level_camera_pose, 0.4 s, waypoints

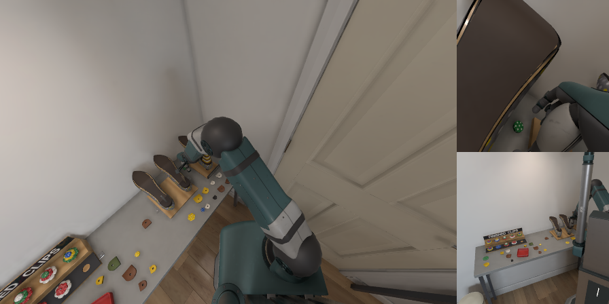R -253 756 479, -4 100 -3, -63 0 77, 45, tips 15 7 121, 15 89 124, 6 44 75. Base. Camera 802, 0 79 61, 100 0 0
R437689370496600497437500577045t500500500i500500500m500500500 B500500500

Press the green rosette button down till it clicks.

R436690371495600498438498578018t501519486i502481483
